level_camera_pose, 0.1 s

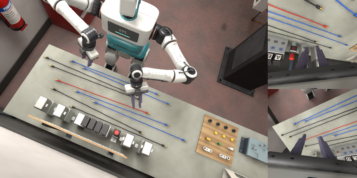R -173 972 490, -19 98 -2, 60 10 -79, 50. L 141 1049 235, 12 84 -53, 98 -1 19, 28. Base. Camera 1241, 11 94 31, 99 -12 0
R457743372481598498560510421050 L535762309512584447598499519028 B500500500

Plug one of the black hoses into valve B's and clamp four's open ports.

R448749369475597499547511412019 L538766304517584448596499529028
